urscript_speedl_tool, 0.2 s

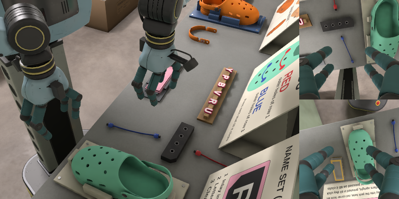R -201 490 445, 1 100 -2, 62 1 79, 55, tips 19 -34 131, 19 37 131, -19 37 131, -19 -37 131. L 19 485 541, -2 100 2, -62 0 -78, 56, tips 19 35 131, 19 -37 132, -19 -37 132, -19 37 131. Base. Camera 718, 0 69 72, 100 0 0

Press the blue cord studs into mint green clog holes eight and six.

speedl(in_tool([0.023, 0.157, 0.086, -0.02, -0.04, -0.26]), a=5) # right
rq_move(148) # right
set_thumb([0.000, 0.002, 0.000]) # right
set_index([0.000, -0.002, 0.000]) # right
set_middle([0.000, -0.002, 0.000]) # right
set_ring([0.000, 0.002, 0.000]) # right
speedl(in_tool([-0.024, -0.025, 0.087, 0.00, -0.03, -0.23]), a=5) # left
rq_move(149) # left
set_thumb([0.000, -0.005, 0.000]) # left
set_index([0.000, 0.001, 0.000]) # left
set_middle([0.000, 0.001, 0.000]) # left
set_ring([0.000, -0.001, 0.000]) # left
set_base([0.000, 0.000, 0.00])
